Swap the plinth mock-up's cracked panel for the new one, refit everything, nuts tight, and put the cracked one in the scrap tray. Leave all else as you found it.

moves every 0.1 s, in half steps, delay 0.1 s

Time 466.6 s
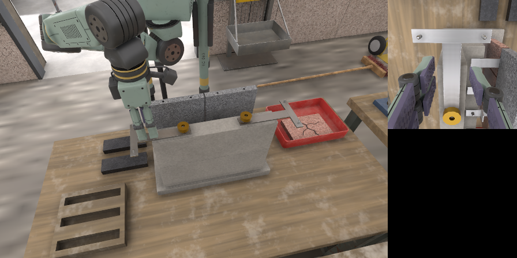C548 R471600343500600500481500598042e411571402

hold
R502516499
R502532499
R500538500
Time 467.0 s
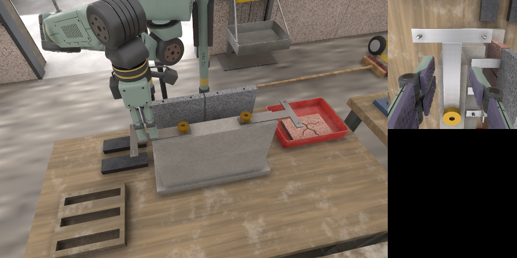C548 R471601344500600500481501598042e410572402

R498532501
R500520500
R500508500
hold
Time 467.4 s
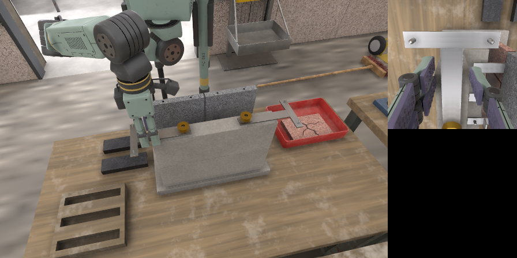C548 R471607344500600500481500598042e408575402

R500500500500500500490
R500500500500500500490
R500500500500500500490
hold
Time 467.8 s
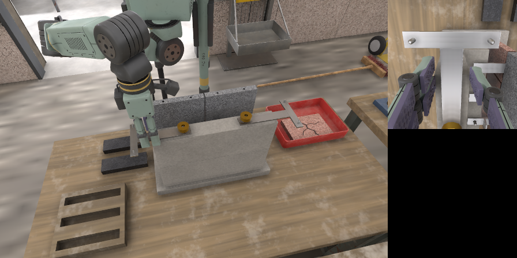C548 R471607344500600500481500598042e408575402

hold
hold
hold
R501502497503500501468
